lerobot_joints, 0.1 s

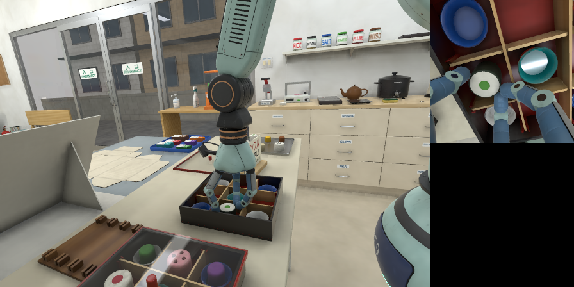R joints 6 26 130 2 18 126, 349 -42 43, 0 0 -100, -71 -71 0, 28, tips 0 -52 147, 7 2 145, -6 2 145. Torso joints 290. Base. Camera 206 392 320, 38 -88 -27, -92 -38 -7
{"j1.pos": 6.5, "j2.pos": 25.6, "j3.pos": 129.9, "j4.pos": 2.4, "j5.pos": 17.9, "j6.pos": 126.3, "grip.pos": 19, "thumb_x.pos": 0.0, "thumb_y.pos": -52.2, "thumb_z.pos": 146.8, "index_x.pos": 6.6, "index_y.pos": 1.6, "index_z.pos": 145.5, "middle_x.pos": -6.2, "middle_y.pos": 1.7, "middle_z.pos": 145.4, "t1.pos": 289.8, "forward.pos": 0.0, "left.pos": 0.0, "turn_left.pos": 0.0}

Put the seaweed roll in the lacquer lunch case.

{"j1.pos": 6.5, "j2.pos": 24.7, "j3.pos": 130.0, "j4.pos": 2.4, "j5.pos": 18.8, "j6.pos": 126.2, "grip.pos": 19, "thumb_x.pos": 0.0, "thumb_y.pos": -52.5, "thumb_z.pos": 146.8, "index_x.pos": 5.8, "index_y.pos": 3.0, "index_z.pos": 145.4, "middle_x.pos": -5.0, "middle_y.pos": 2.9, "middle_z.pos": 145.2, "t1.pos": 289.8, "forward.pos": -0.1, "left.pos": -0.2, "turn_left.pos": 0.0}
